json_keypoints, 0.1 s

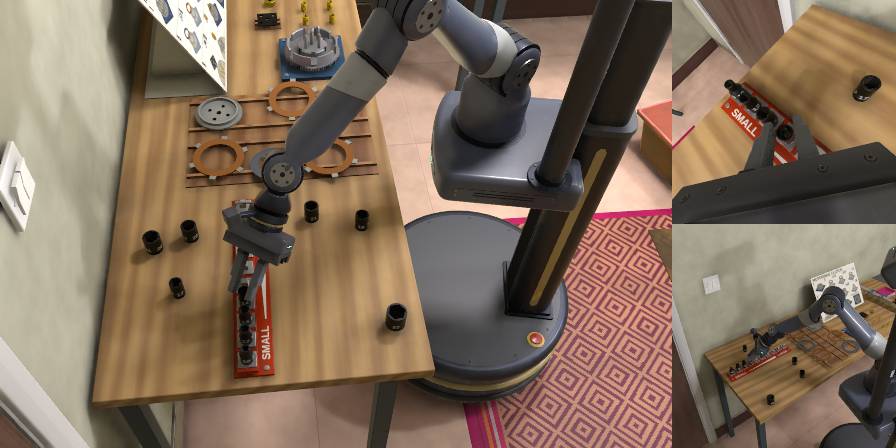R 510 507 62, 25 62 -75, 92 -38 0, 25. Base. Camera 280 1109 1045, 7 -61 -79, -99 -12 1
{"arm": {"points": [479.0, 432.9, 152.0, 488.8, 515.3, 62.4, 530.4, 498.2, 62.5]}, "base": [0.0, 0.0, 0.000]}

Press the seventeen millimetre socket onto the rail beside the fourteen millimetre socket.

{"arm": {"points": [496.5, 429.8, 174.0, 492.6, 516.6, 84.6, 556.5, 493.2, 84.9]}, "base": [-0.2, 0.0, 0.000]}
